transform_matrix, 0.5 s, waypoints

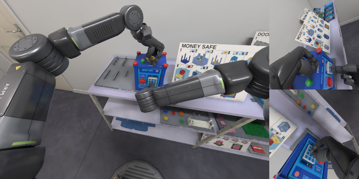R 545 7 104, 100 0 0, 0 -1 -100, 0, tips 15 48 122, 23 51 125, 6 49 124, -10 40 58, -21 40 53. L 586 9 216, 1 -3 -100, -52 85 -3, 0, tips 14 -42 120, 24 -43 123, 6 -46 123, -10 -42 59, -22 -40 54. Base. Head 12 38. Camera 155 18 467, 66 16 -73, 20 -98 -3
right matrix: 0.004 0.004 1.000 0.545 -1.000 -0.015 0.004 0.007 0.015 -1.000 0.004 0.104; gripper: 0.000; thumb: 0.015 0.048 0.122; index: 0.023 0.051 0.125; middle: 0.006 0.049 0.124; ring: -0.010 0.040 0.058; little: -0.021 0.040 0.053
left matrix: -0.854 -0.520 0.012 0.586 -0.520 0.854 -0.031 0.009 0.006 -0.033 -0.999 0.216; gripper: 0.000; thumb: 0.014 -0.042 0.120; index: 0.024 -0.043 0.123; middle: 0.006 -0.046 0.123; ring: -0.010 -0.042 0.059; little: -0.022 -0.040 0.054
base: 0.000 0.000 0.000
head: 0.202 0.663

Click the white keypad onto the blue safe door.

right matrix: 0.005 0.004 1.000 0.531 -1.000 -0.015 0.005 0.006 0.015 -1.000 0.004 0.103; thumb: 0.020 0.082 0.100; index: 0.019 0.033 0.116; middle: 0.004 0.034 0.114; ring: -0.010 0.043 0.056; little: -0.021 0.042 0.051
left matrix: -0.856 -0.518 0.000 0.587 -0.518 0.855 -0.017 0.011 0.008 -0.015 -1.000 0.221; thumb: 0.014 -0.037 0.120; index: 0.026 -0.051 0.126; middle: 0.005 -0.050 0.125; ring: -0.010 -0.043 0.055; little: -0.022 -0.042 0.050
